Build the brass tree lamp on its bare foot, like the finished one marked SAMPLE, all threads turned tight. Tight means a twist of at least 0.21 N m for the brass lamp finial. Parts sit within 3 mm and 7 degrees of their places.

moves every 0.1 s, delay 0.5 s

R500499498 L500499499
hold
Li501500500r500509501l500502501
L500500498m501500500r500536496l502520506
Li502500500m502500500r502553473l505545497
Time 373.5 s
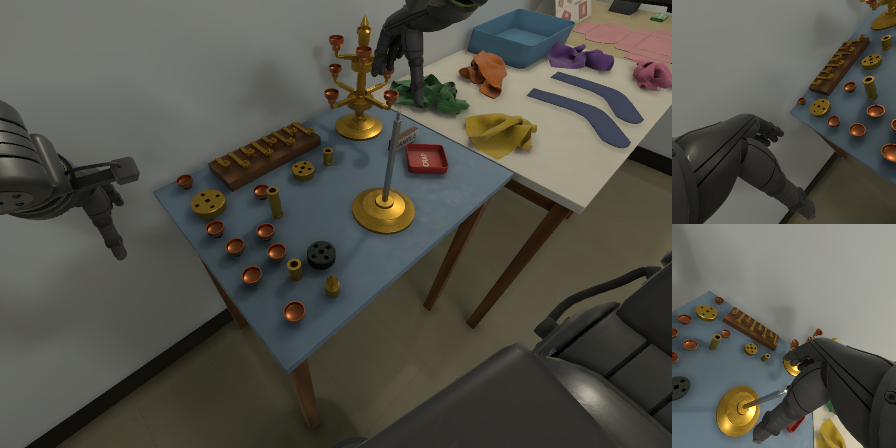C549 R523548362500600500453500588081t513490603i518589604m503590605r489590602l476588586e596510299 L428574318500600500547500412080t513510603i518411604m503410605r489410602l476412586e391511241 E472549

Lr502543457l506551473
Lr502519463l503531461
Ll501509472
Ll500499487
Lr500499496l501499495
hold
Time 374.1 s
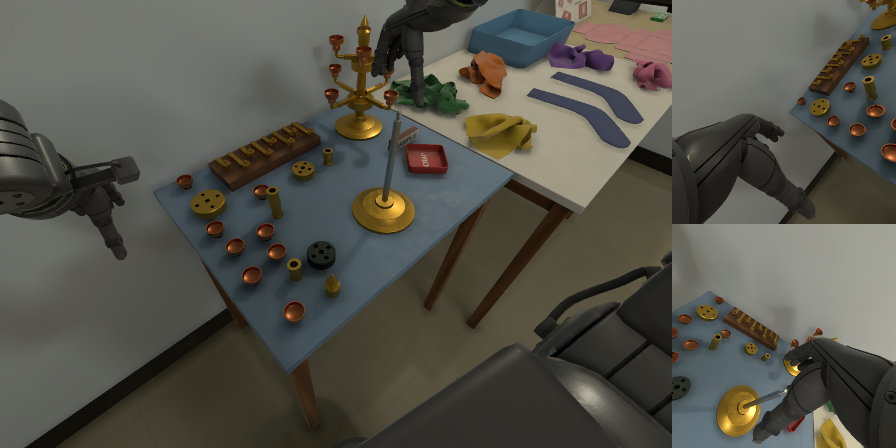C549 R523548362500600500453500588081t513490603i518589604m503590605r489590602l476588586e597510299 L428574318500600500547500411080t513510603i519411604m504410605r489448595l479436591e391511241 E472549

Ri501500500r500491501l500498501 Lr500500498
Rm501500500r500464495l502480506 Lr500500499
Ri502500500m502500500r502447472l505455497
Rr502458456l506449473
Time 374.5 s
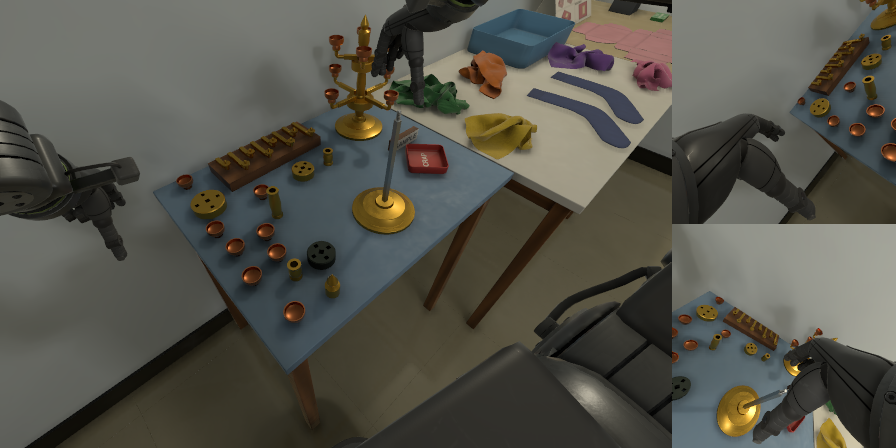C549 R523548362500600500453500588081t513490603i518589604m503590605r489590602l476588586e597510299 L428574318500600500547500412080t513511603i520411604m505410605r491467559l482468553e391511241 E472549

Rr502482464l503469461
Rl502491469
Rl500500489
Rr500500496l500501496
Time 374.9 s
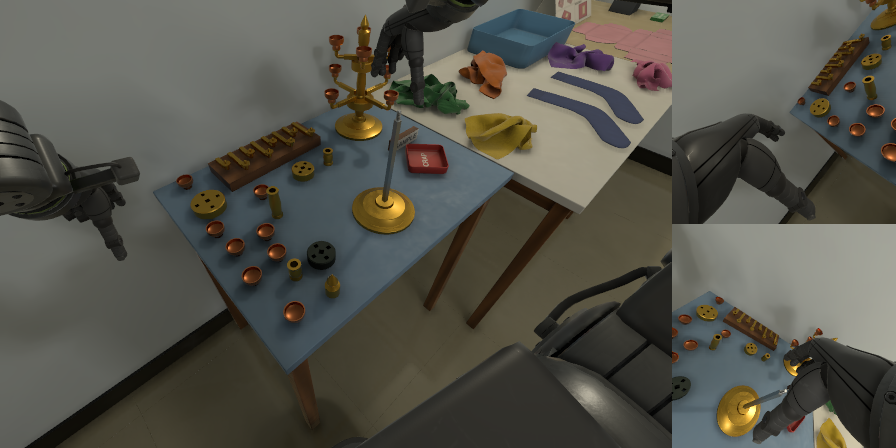C549 R523548362500600500453500588081t513490603i518589604m504590605r489575603l477581589e597510299 L428574318500600500547500411080t513511603i520411604m505410605r492467556l482467550e391511241 E472549

R500497499r500500498l500500498 L500497499
R500490499r500500498e499490501 L500490499e500492501
R500481499l501500499e499481501 L500481499e500482501
R500472498e499473501 L500472499e500474500
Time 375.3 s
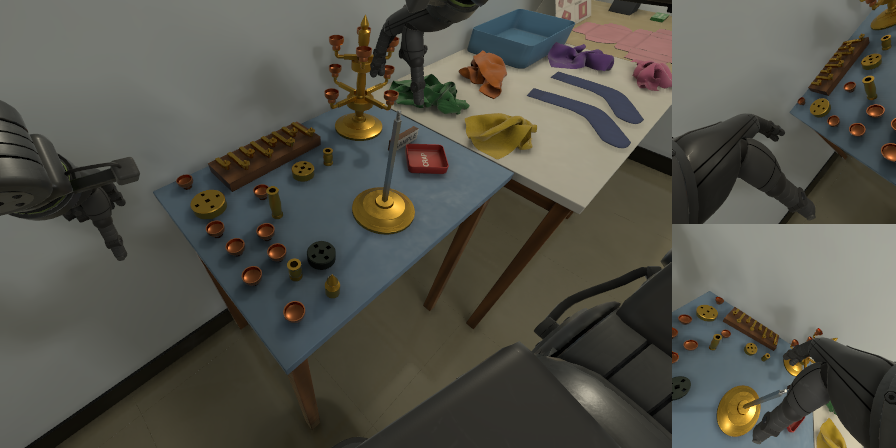C549 R523548362500600500453500588081t513489603i520589604m505590605r491533560l482532554e597510299 L428574318500600500547500412080t513511603i520411604m505410605r492467556l482467550e391511241 E472549

R500466498e498469500 L500466498e500470499
R499466498e498469500 L499467498e500470499
R499468499e498469500 L499468498e500471500
R499470499e498470501 L499470499e500472500
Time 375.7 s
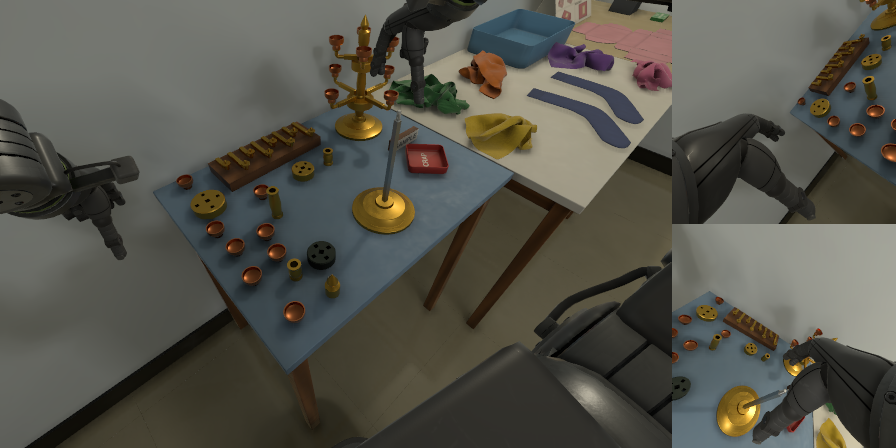C549 R523548362500600500453500588081t513489603i520589604m505590605r492533557l482532550e596510299 L429574318500600500547500411080t513511603i520411604m505410605r492467556l482467550e391511241 E472549

R500473499e499472501 L500473499e500473501
R500480498e500476502 L500480499e500477503
hold
hold
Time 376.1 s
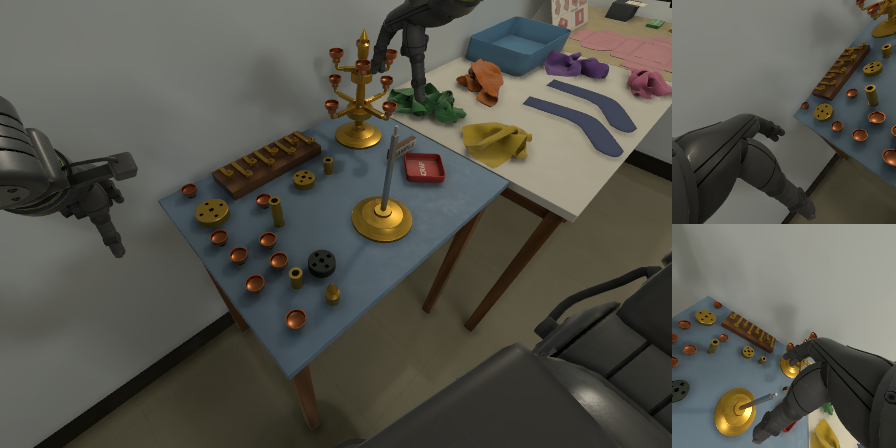C549 R523547362500600500453500588081t513489603i520589604m505590605r492533556l482533550e596509299 L429573318500600500547500411080t513511603i520411604m505410605r492467556l482467550e391511241 E472549

hold
hold
hold
R500499498500501502500
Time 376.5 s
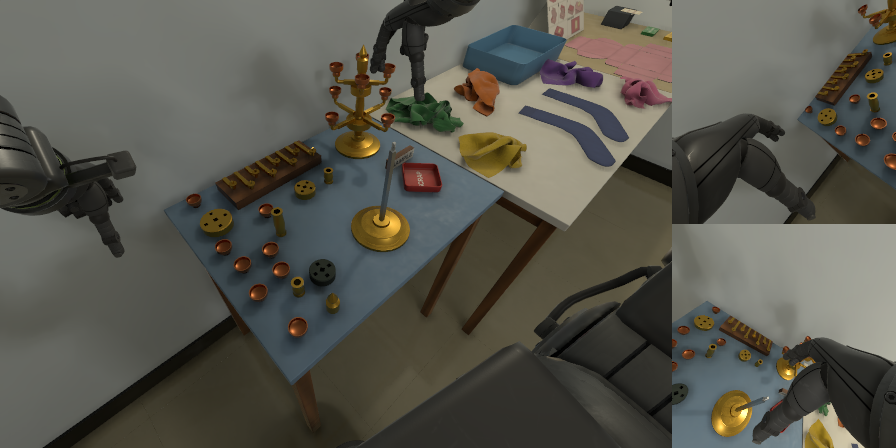C549 R523547362500600500453500588081t513489603i520589604m505590605r492533556l482533550e596509299 L428573318500600500547500412080t513511603i520411604m505410605r492467556l482467550e391511241 E472549

R499500497498503506500e503503499
R497501496495505514500e508508497
R495502494491509523500e513513494
R491501492487513533500e518520492
R486498490482516544500e522530492
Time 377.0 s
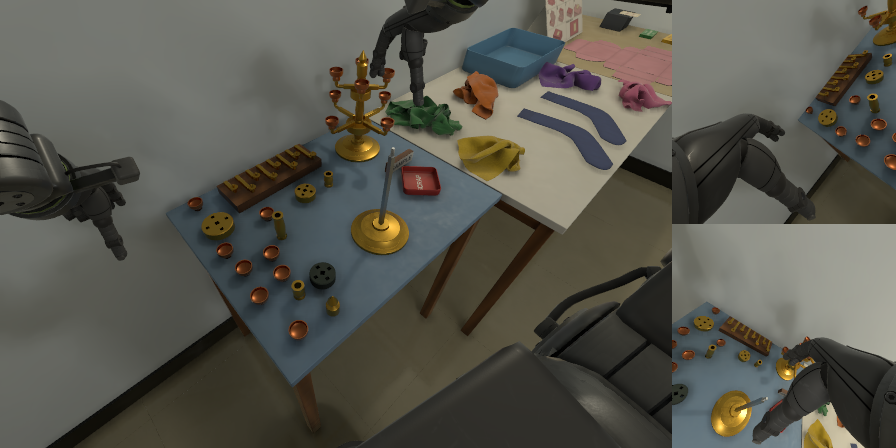C549 R523548362500600500453500588081t513489603i520589604m505590605r492533556l482533550e597510299 L428574318500600500547500411080t513511603i520411604m505410605r492467556l482467550e391511241 E472549

R480493489476518553500e524538493
R474487488469519562500e523548496
R469479488461519569500e519554500
R466470488452517575500e513561506
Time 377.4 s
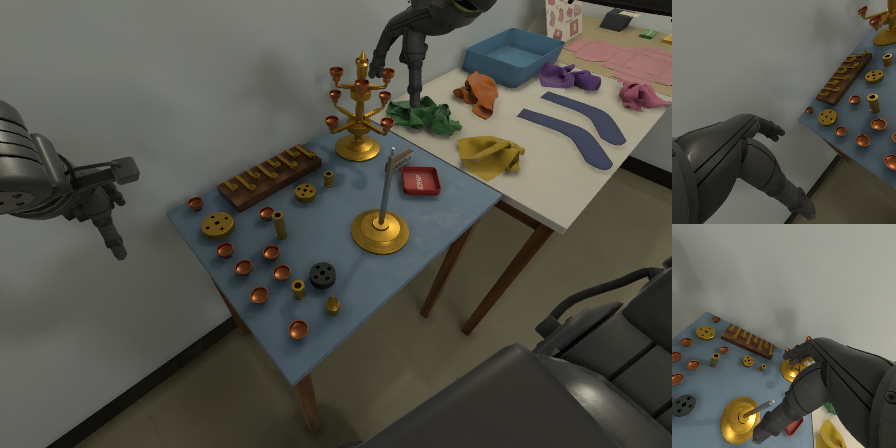C549 R521549361487599496458499591081t513489603i520589604m505590605r492533556l482533550e599512298 L428574318500600500547500411080t513511603i520411604m505410605r492467556l482467550e391511241 E472549

R464463490443514579500e505565515
R464461495431510580500e493567524
R464466503417504580500e481563533
R464482516401499578500
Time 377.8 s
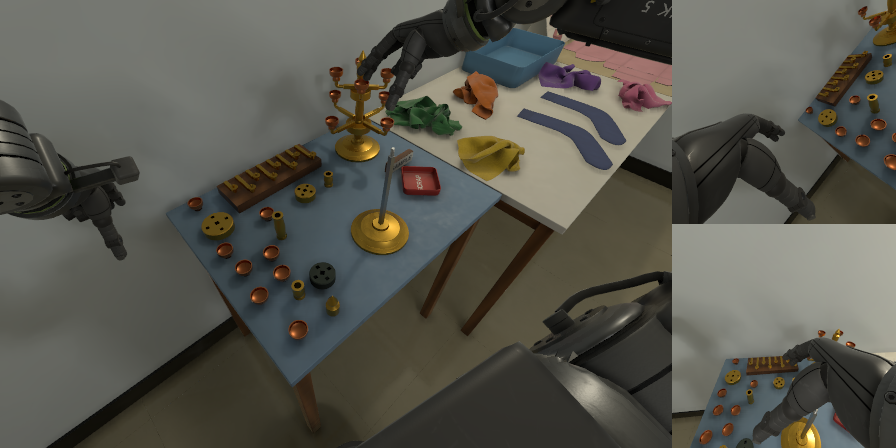C549 R514547358436575482476503597081t513489603i520589604m505590605r492533556l482533550e606523296 L428574318500600500547500411080t513511603i520411604m505410605r492467556l482467550e391511241 E472549

R461508528388496572500
R456540535379493563500e457531542
R451569532375493553500e454518540
R447590520376496544500e457508536
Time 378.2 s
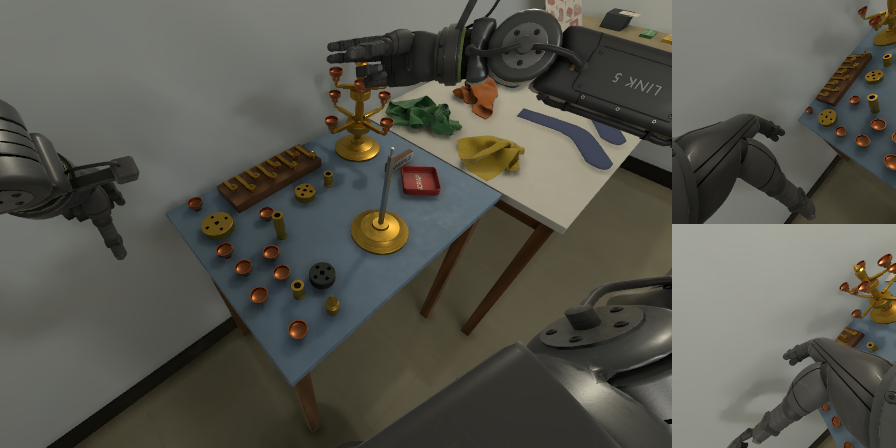C549 R502534355403487479475540588081t513489603i520589604m505590605r492533556l482533550e609543299 L428574318500600500547500411080t513511603i520411604m505410605r492467556l482467550e390511241 E472549

R447601502380501536500e456501533 L500499498
R451605484386507527500e455495530
R458602469394514518500e457489527
R467593458404519510500e458485524
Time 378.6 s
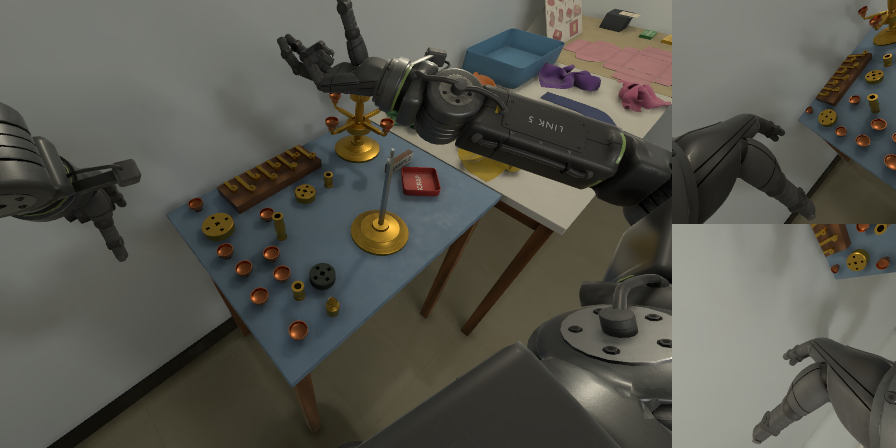C549 R490533367453429553419558505081t513489603i520589604m505590605r492533556l482533550e595561314 L428574318500600500547500412080t513511603i520411604m505410605r492467556l482467550e391511241 E472549

R478582452415524503500e463484520
R488569451427526497500e465483517
R496556454438527493500e470485513
R502543459450525491500e474485510
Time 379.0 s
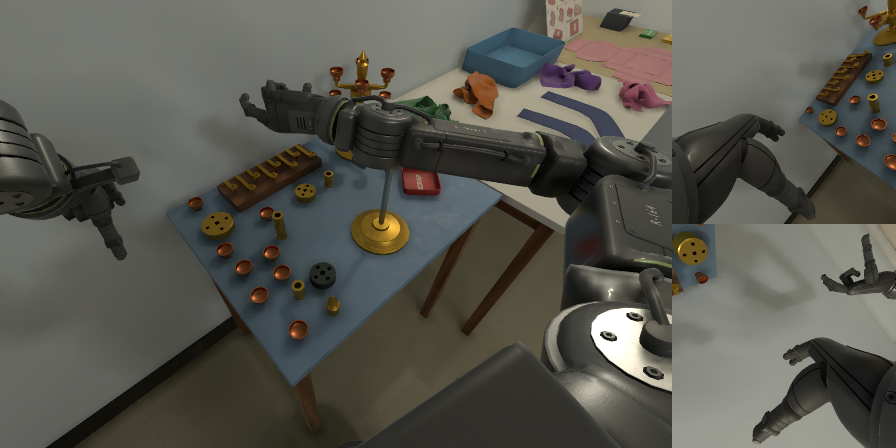C549 R476563371466508594406499466081t513489603i520589604m505590605r492533556l482533550e585561322 L429574318500600500547500412080t513511603i520411604m505410605r492467556l482467550e391511241 E472549

R505532467462522490500e478485508
R505523474473518491500e484489506
R504514483482513493500e489493504
Re494496502
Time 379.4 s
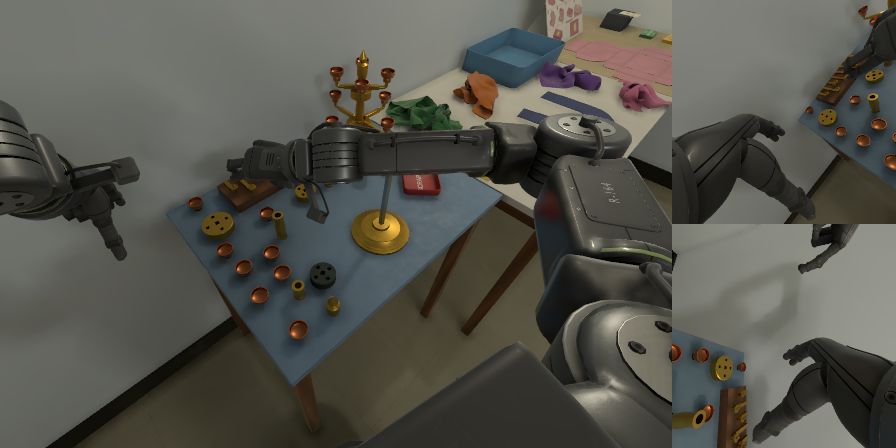C549 R467593357480584551404473506081t513489603i520589604m505590605r492533556l482533550e573557329 L429574318500600500547500412080t513511603i520411604m505410605r492467556l482467550e391511241 E472549

Le500503501
Re497498501
hold
hold
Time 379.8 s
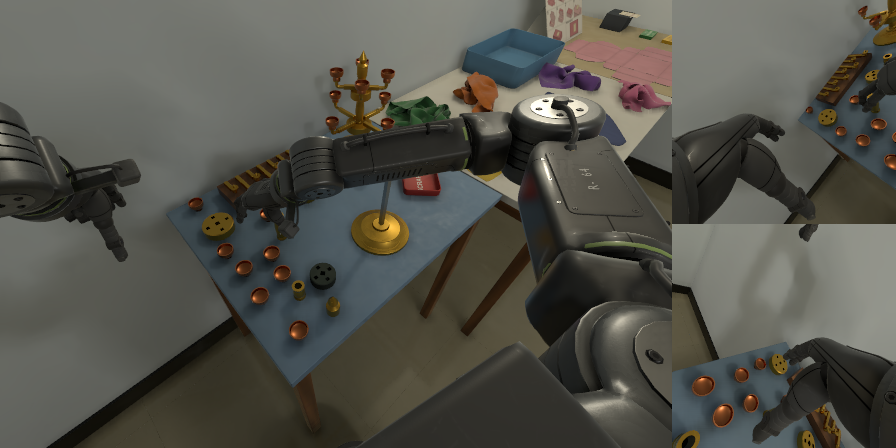C549 R468607344496600509408493540081t513489603i520589604m505590605r492533556l482533550e566553332 L429574318500600500547500411080t513511603i520411604m505410605r492467556l482467550e391511241 E472549

hold
R501490499
R501481499
R500470499
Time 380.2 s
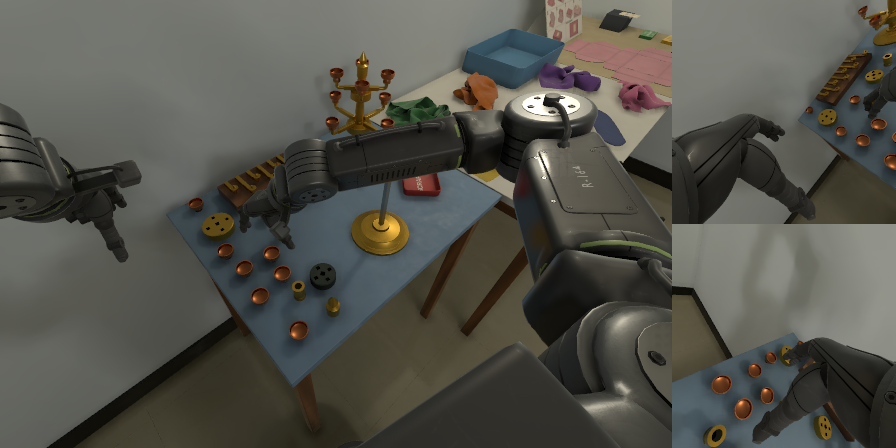C549 R469609342500600500411500546081t513489603i520589604m505590605r492533556l482533550e564552333 L429575318500600500547500411080t513511603i520411604m505410605r492467556l482467550e391511241 E472549

R500465498
R500465498
R500470498
R500480499
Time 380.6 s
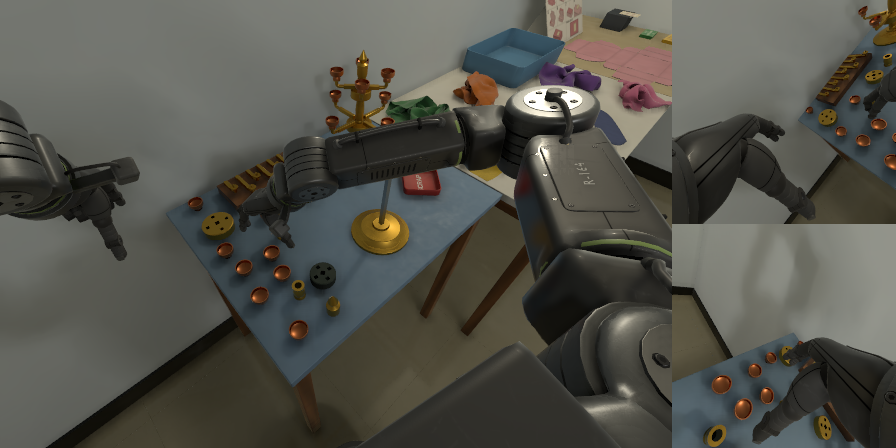C549 R469608342500600500411500546081t513489603i520589604m505590605r492533556l482533550e564551333 L429574318500600500547500411080t513511603i520411604m505410605r492467556l482467550e391511241 E472549

R500489499
hold
hold
hold
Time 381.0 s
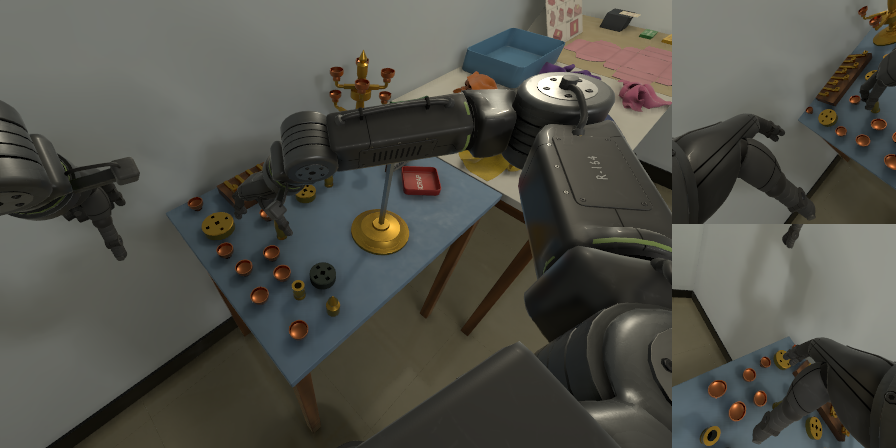C549 R469598342500600500411500546081t513489603i520589604m505590605r492533556l482533550e565547333 L429574318500600500547500412080t513511603i520411604m505410605r492467556l482467550e391511241 E472549

hold
hold
hold
R501499498
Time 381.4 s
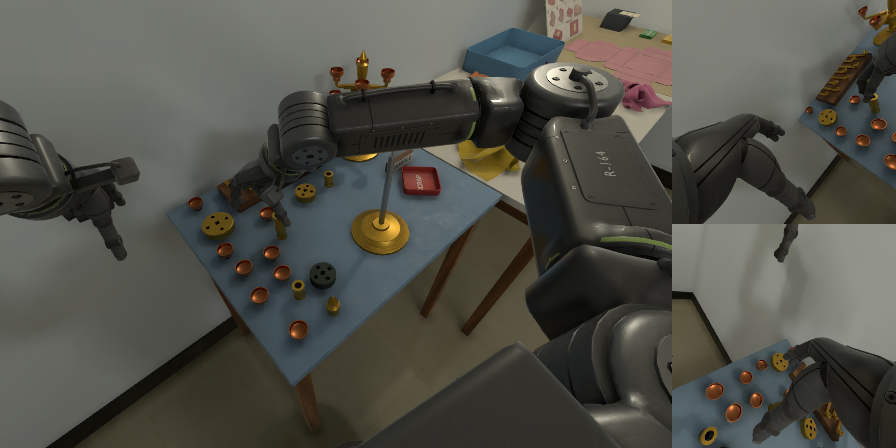C549 R469593342500600500411500546081t513489603i520589604m505590605r492533556l482533550e565545332 L429574318500600500547500411080t513511603i520411604m505410605r492467556l482467550e391511241 E472549

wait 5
B501499500
B502498500
B502497499
B502496499
B503495499
B504495499
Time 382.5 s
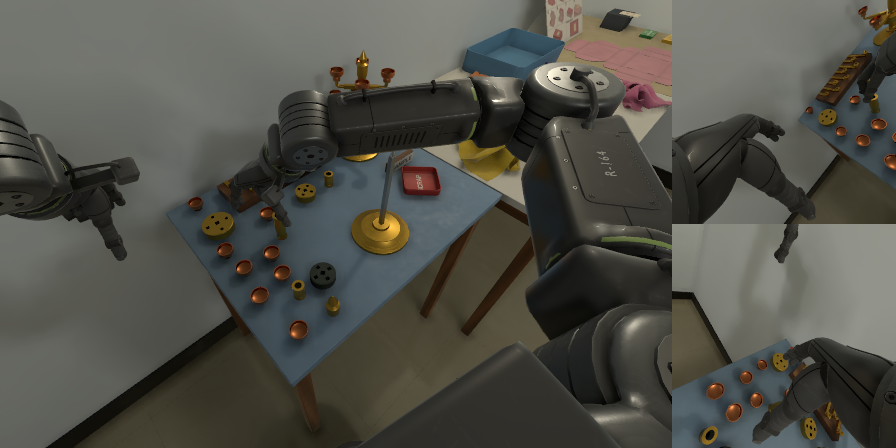C549 R469593341500600500411500546081t513489603i520589604m505590605r492533556l482533550e565545332 L429574318500600500547500411080t513511603i520411604m505410605r492467556l482467550e391511241 E472549

B504494499
B505493499
B505493499
B505493498
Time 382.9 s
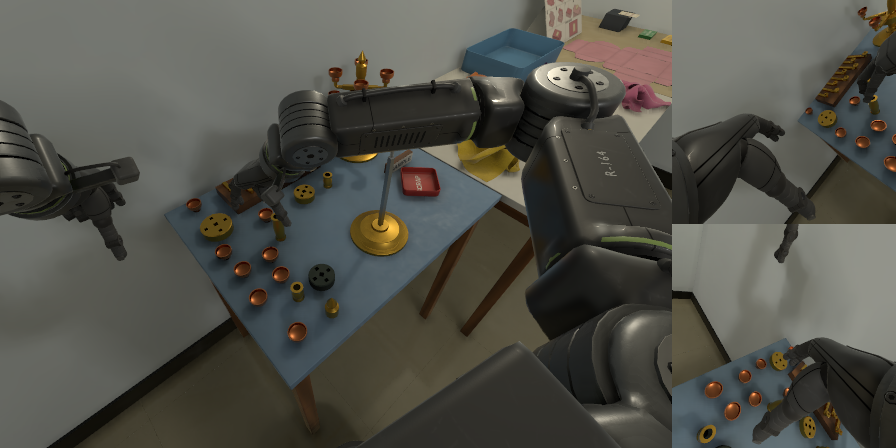C549 R469593342500600500411500546081t513489603i520589604m505590605r492533556l482533550e566545332 L429574318500600500547500411080t513511603i520411604m505410605r492467556l482467550e391511241 E472549

B505492498
B506491498
B506491498
B506491498
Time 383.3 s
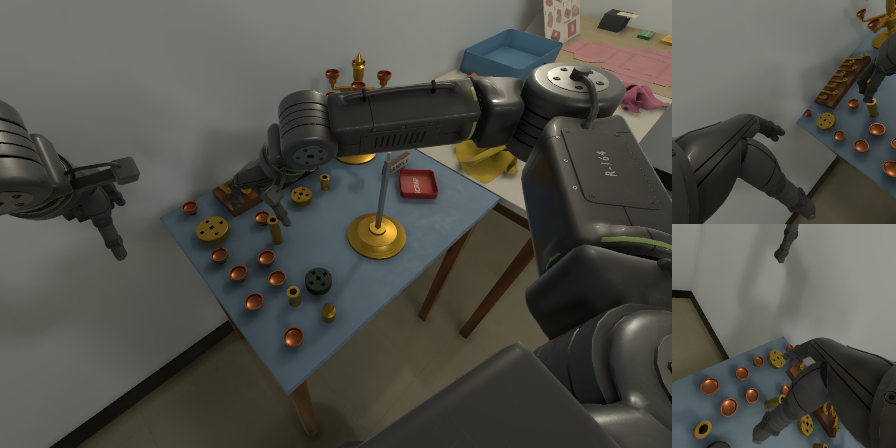C549 R469593342500600500411500546081t513489603i520589604m505590605r492533556l482533550e566545333 L429574318500600500547500411080t513511603i520411604m505410605r492467556l482467550e391511241 E472549

B506491499
B506492499
B506492498
B506491498
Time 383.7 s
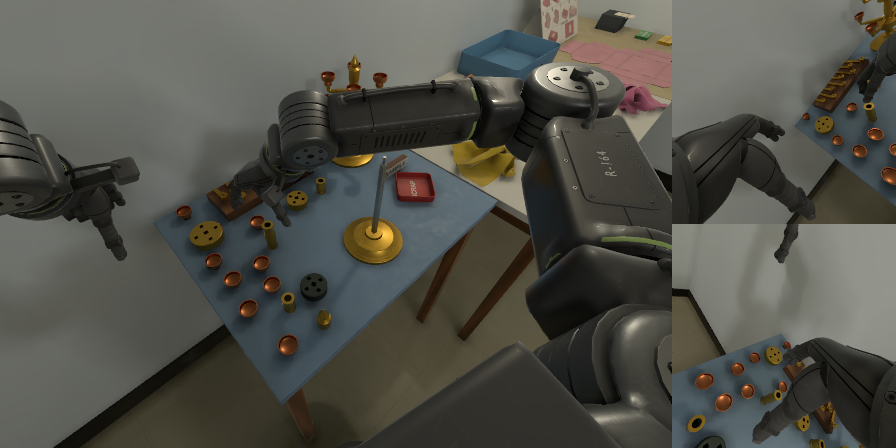C549 R469593342500600500411500546081t513489603i520589604m505590605r492533556l482533550e565545333 L429574318500600500547500411080t513511603i520411604m505410605r492467556l482467550e391511241 E472549

B506491498
B506492498
B506493498
B505493499
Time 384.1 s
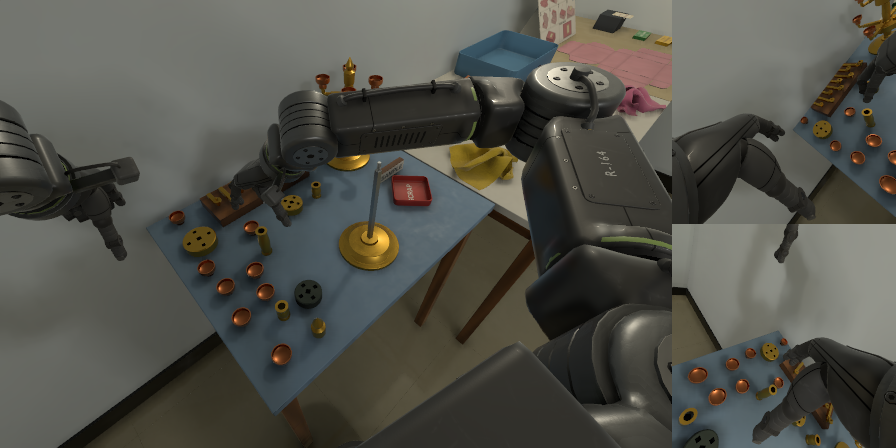C549 R469593341500600500411500546081t513489603i520589604m505590605r492533556l482533550e565545332 L429574318500600500547500412080t513511603i520411604m505410605r492467556l482467550e391511241 E472549

B504493499
B504494499
B504495499
B503495499
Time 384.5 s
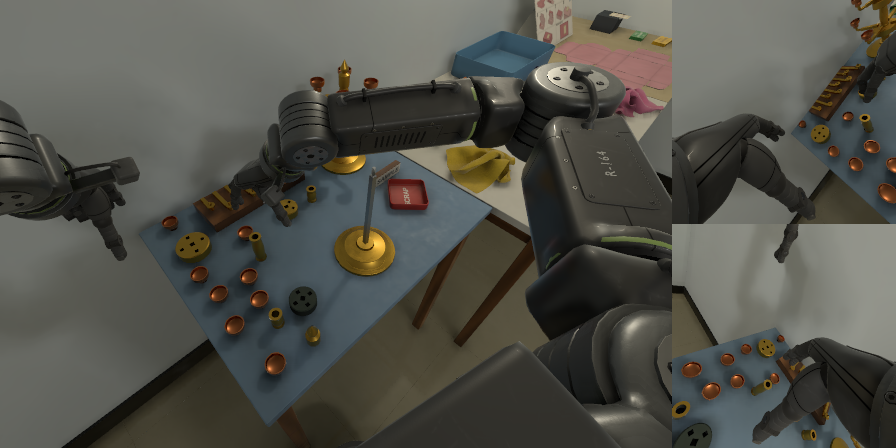C549 R469593341500600500411500546081t513489603i520589604m505590605r492533556l482533550e565545332 L429574318500600500547500411080t513511603i520411604m505410605r492467556l482467550e391511241 E472549

B503496499
B502497499
hold
B501499500
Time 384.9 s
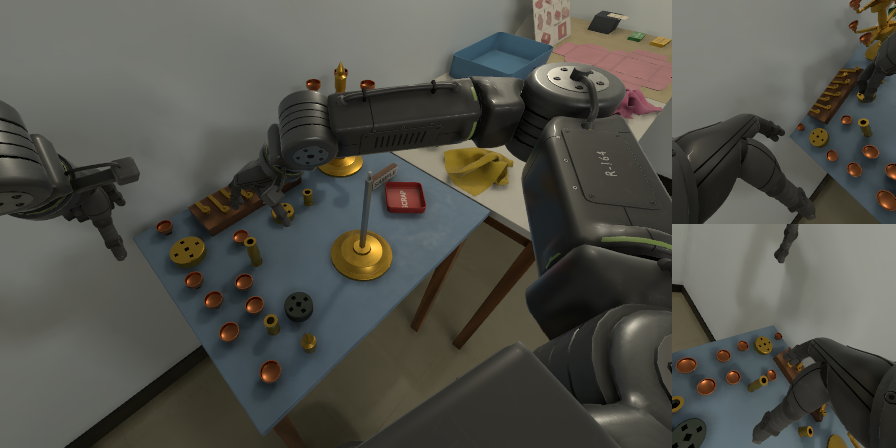C549 R469593341500600500411500546081t513489603i520589604m505590605r492533556l482533550e565545332 L429574318500600500547500411080t513511603i520411604m505410605r492467556l482467550e391511241 E472549

hold
hold
hold
hold
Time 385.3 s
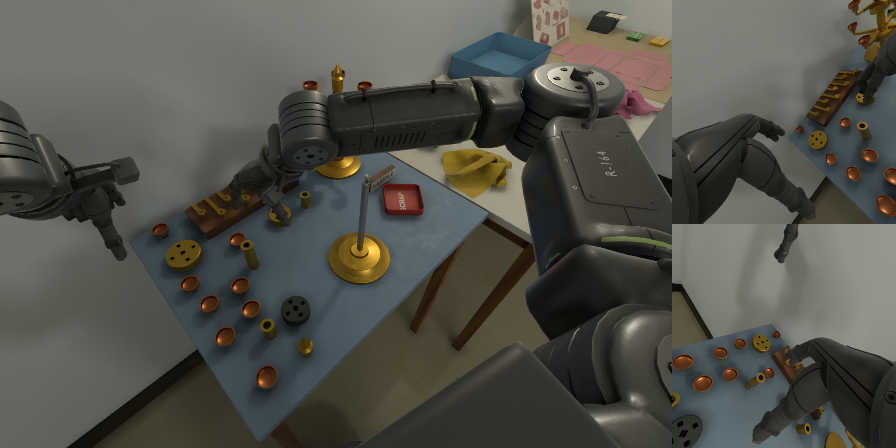C549 R469593341500600500411500546081t513489603i520589604m505590605r492533556l482533550e565545332 L429574318500600500547500412080t513511603i520411604m505410605r492467556l482467550e391511241 E472549

hold
hold
hold
hold
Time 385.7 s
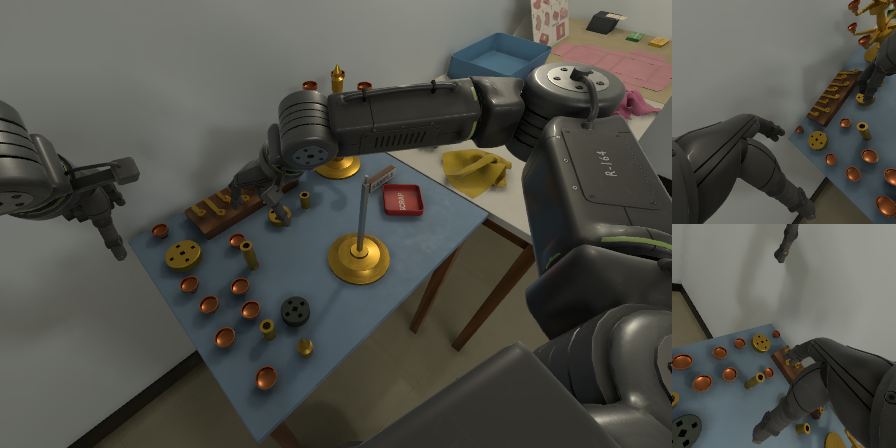C549 R469593341500600500411500546081t513489603i520589604m505590605r492533556l482533550e565545332 L429574318500600500547500412080t513511603i520411604m505410605r492467556l482467550e391511241 E472549

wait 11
R500498500
R497494505
R493487511
R489480519
R486474525
R484471528
R484471528
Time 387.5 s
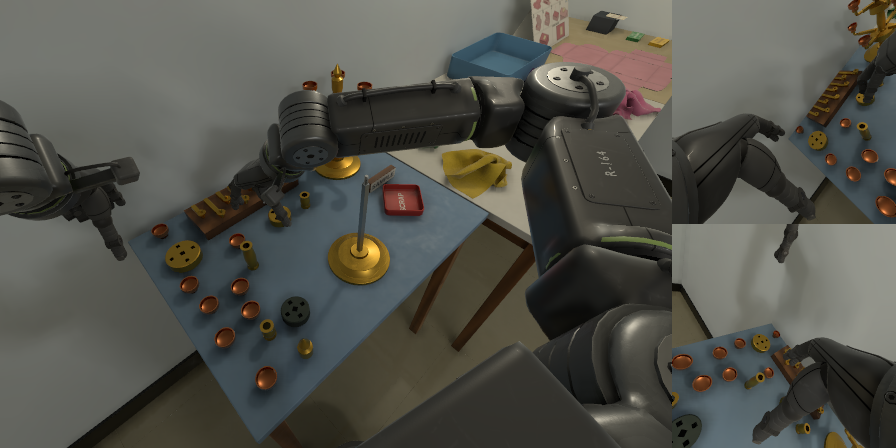C549 R469593342500600500411500546081t513489603i520589604m505590605r492533556l482533550e565545332 L429574318500600500547500411080t513511603i520411604m505410605r492467556l482467550e391511241 E472549

R486475524
R489480519
R494487511
hold
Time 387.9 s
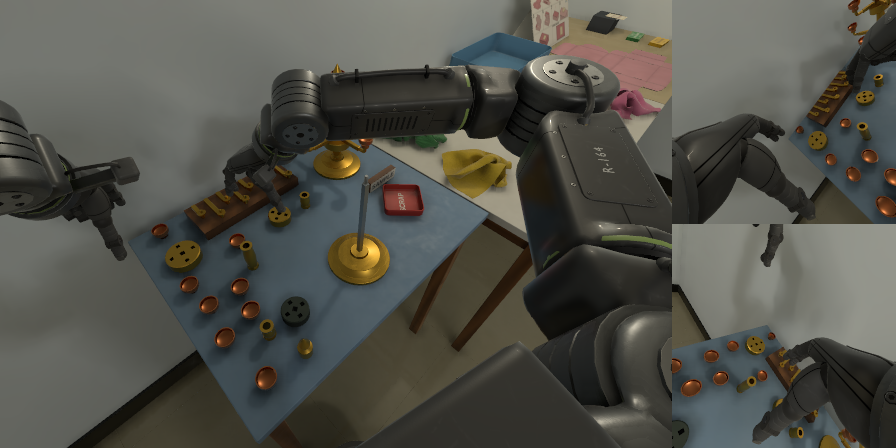C549 R466588347500600500411500546081t513489603i520589604m505590605r492533556l482533550e562543333 L429574318500600500547500412080t513511603i520411604m505410605r492467556l482467550e391511241 E472549

hold
hold
hold
hold
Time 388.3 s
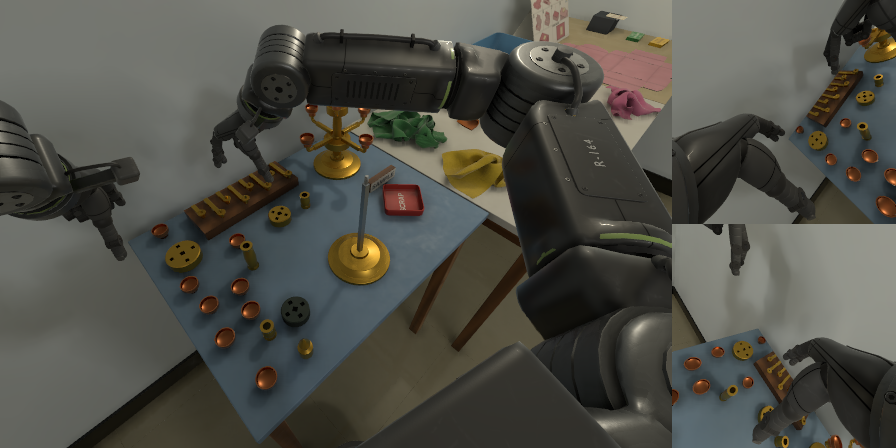C549 R462580355500600500411501546081t513489603i520589604m505590605r492533556l482533550e557540334 L429574318500600500547500412080t513511603i520411604m505410605r492467556l482467550e391511241 E472549

B500497500
B499490499
B498478498
R504500501 B497467497
B497457497
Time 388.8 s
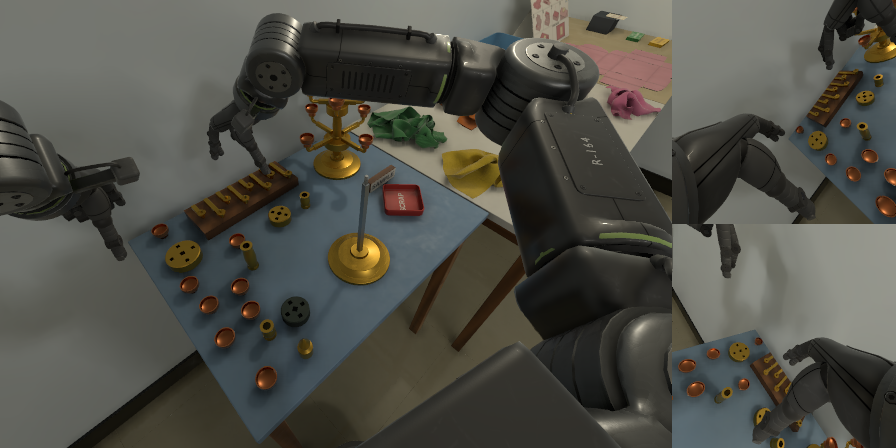C549 R461578357500600500411500546081t513489603i520589604m505590605r492533556l482533550e556539334 L429574318500600500547500411080t513511603i520411604m505410605r492467556l482467550e391511241 E472549

B496449496
B495443495
B495439495
B495438495
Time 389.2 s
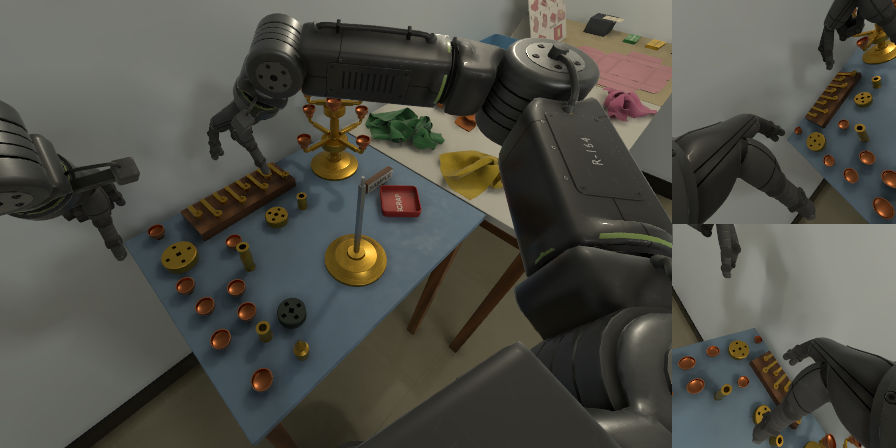C549 R461578357501600500411501546081t513489603i520589604m505590605r492533556l482533550e558539335 L429574318501600500547500411080t513511603i520411604m505410605r492467556l482467550e393511242 E472549

B495439495
B495442495
B496447496
B496455496
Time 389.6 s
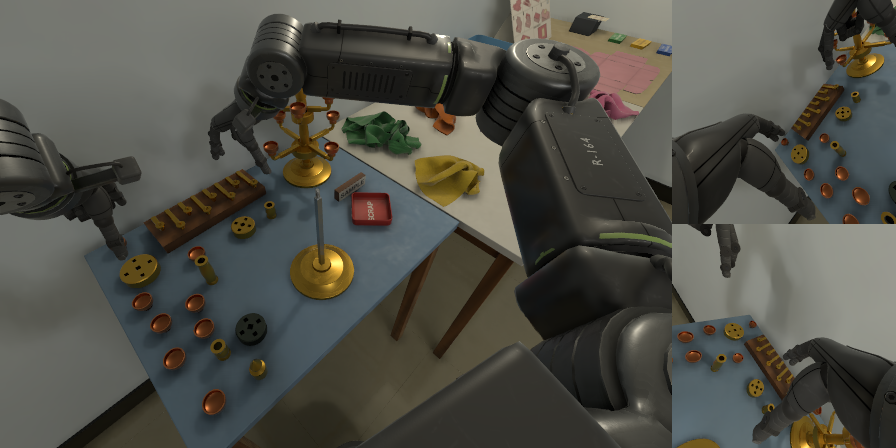C549 R461579357500600500411500546081t513489603i520589604m505590605r492533556l482533550e556539334 L429574318500600500547500411080t513511603i520411604m505410605r492467556l482467550e391511241 E472549

B497464497
B498474498
B499486499
B501496499
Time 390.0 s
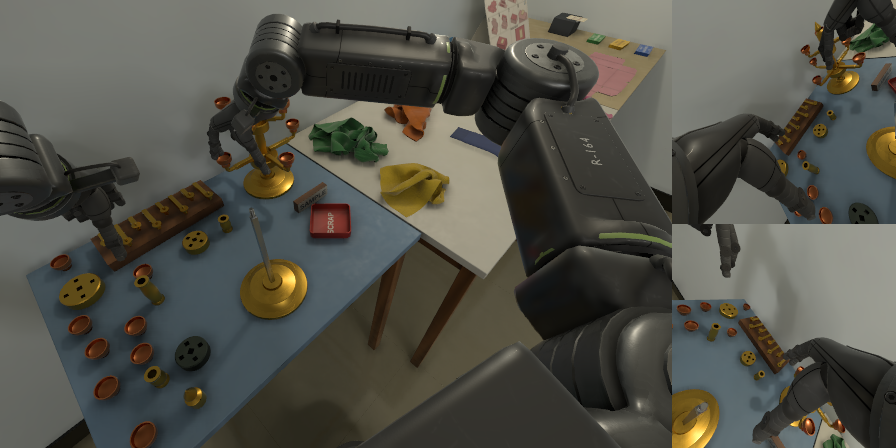C549 R461578357500600500411500546081t513489603i520589604m505590605r492533556l482533550e555539334 L428574318500600500547500411080t513511603i520411604m505410605r492467556l482467550e390511241 E472549

B508501499
R498499498 B519502498
B529501496
B537501495
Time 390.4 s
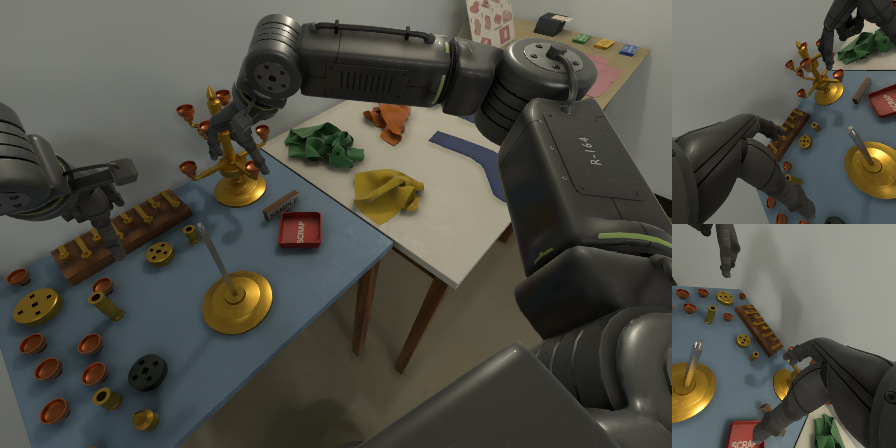C549 R460578357500600500411500546081t513489603i520589604m505590605r492533556l482533550e554539334 L428574318500600500547500412080t513511603i520411604m505410605r492467556l482467550e389511240 E471549

B543501494
B548502494
B550502494
B550502494
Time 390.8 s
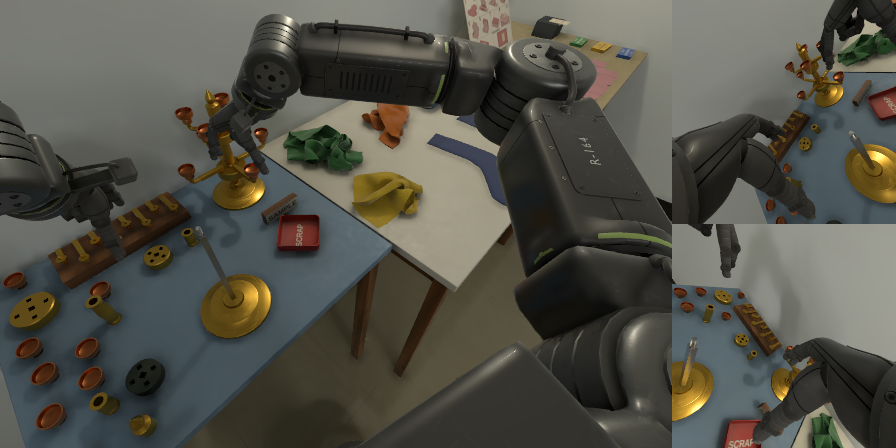C549 R460578358500600501411500546081t513489603i520589604m505590605r492533556l482533550e555540336 L428574319500600500547500412080t513511603i520411604m505410605r492467556l482467550e390511243 E472549

B548502493
B544502494
B537502495
B528501496
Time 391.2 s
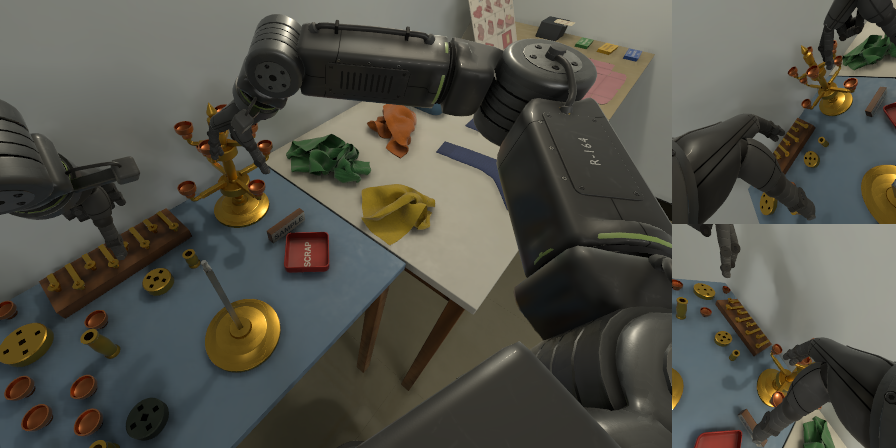C549 R461579357500600500411500546081t513489603i520589604m505590605r492533556l482533550e555539334 L428574318500600500547500412080t513511603i520411604m505410605r492467556l482467550e391511241 E472549

B519501497
hold
hold
hold
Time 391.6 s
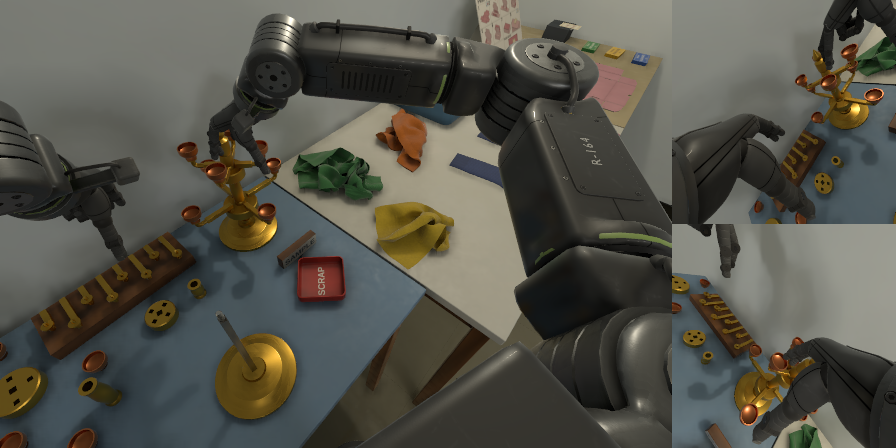C549 R461579357500600500411500546081t513489603i520589604m505590605r492533556l482533550e556539333 L429574318500600500547500411080t513511603i520411604m505410605r492467556l482467550e391511240 E472549

hold
hold
hold
hold
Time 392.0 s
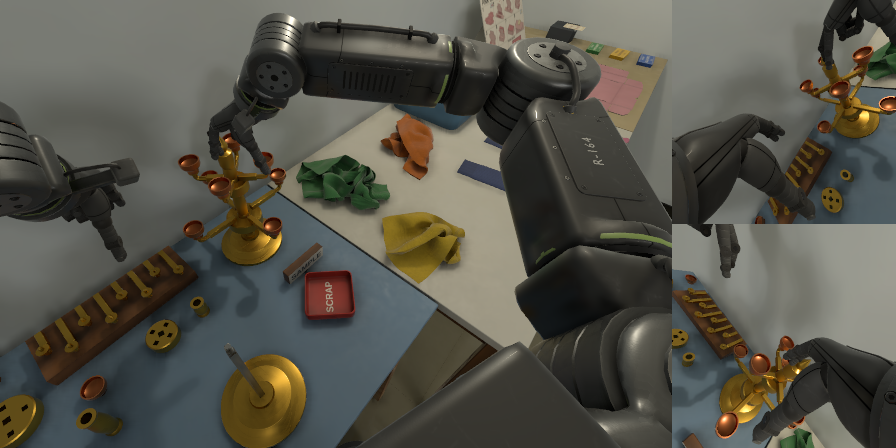C549 R461578356500600500411500546081t513489603i520589604m505590605r492533556l482533550e557539333 L429574317500600500547500411080t513511603i520411604m505410605r492467556l482467550e392511240 E472549

hold
hold
E505501
E527503
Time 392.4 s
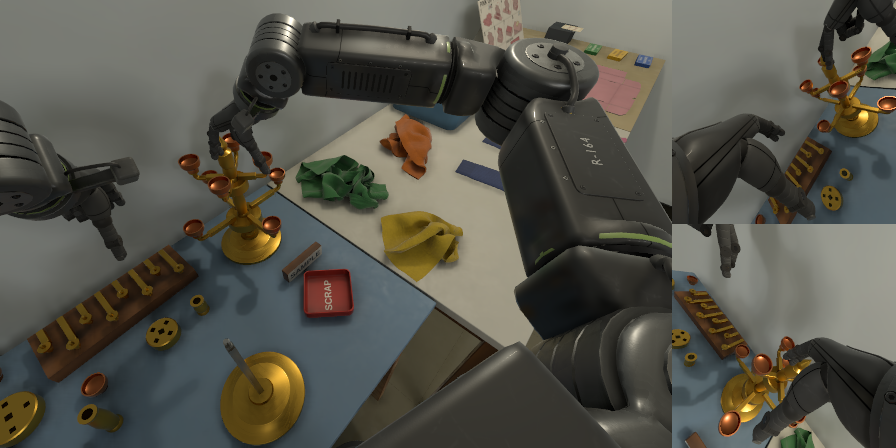C549 R461578357500600500411500546081t513489603i520589604m505590605r492533556l482533550e555539335 L428574318500600500547500412080t513511603i520411604m505410605r492467556l482467550e391511242 E472549

E558507
E589511
E605513
E602512
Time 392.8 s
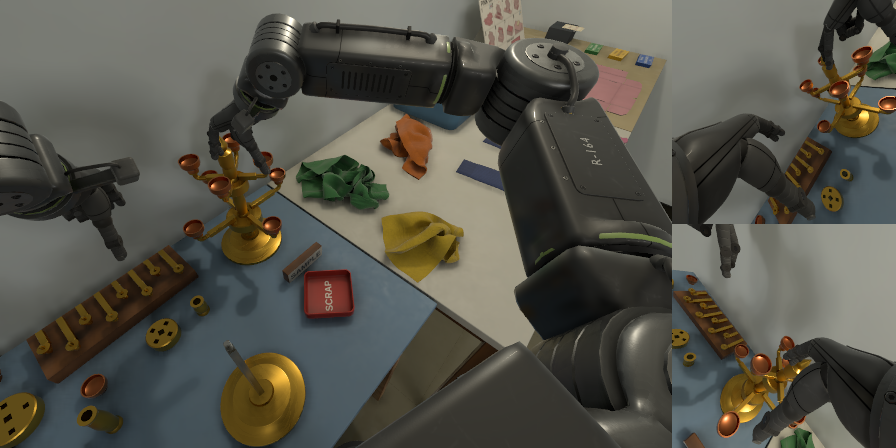C549 R461578357500600500411500546081t513489603i520589604m505590605r492533556l482533550e556539334 L429574318500600500547500411080t513511603i520411604m505410605r492467556l482467550e391511241 E472549

E578509
hold
hold
hold
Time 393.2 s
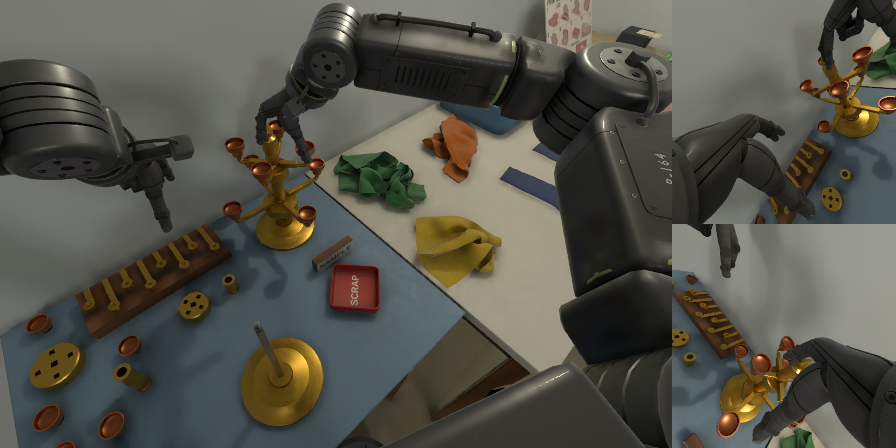C550 R486578363500600500422500562081t513489603i520589604m505590605r492533556l482533550e575539322 L447574330500600500529500404080t513511603i520411604m505410605r492467556l482467550e395511262 E483550

hold
hold
hold
hold
